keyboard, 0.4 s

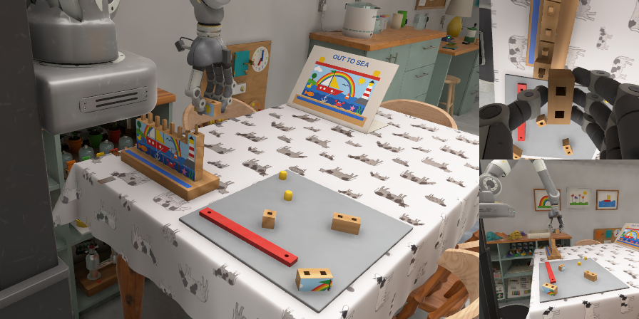R -56 360 1091, 3 100 3, 58 -4 81, 25, tips 0 -24 175, 30 24 178, 0 24 178, -30 24 178. Base. Camera 612, 3 43 90, 100 -8 0

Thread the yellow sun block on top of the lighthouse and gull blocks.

> a56 f12 w15 e7 x15
